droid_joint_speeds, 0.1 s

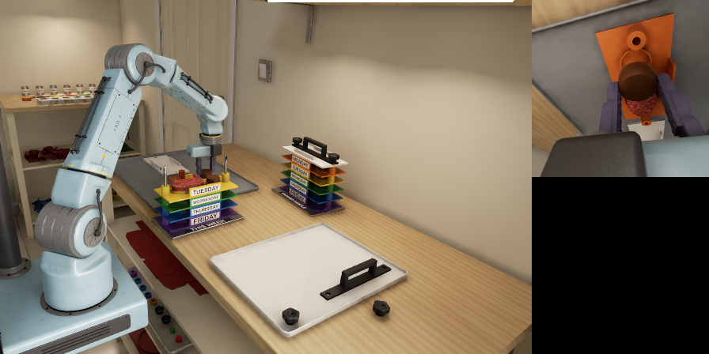R joints -36 31 -16 95 -8 66 88, 531 220 87, -1 0 -100, -100 0 1, 37. Torso joints 468. Base. Camera -85 -870 546, 57 74 -36, 80 -60 6

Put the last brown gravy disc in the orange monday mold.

[-0.06, 0.09, 0.02, 0.06, 0.09, -0.19, 0.11, 0.60, 0.001, 0.000, 0.000, 0.00]
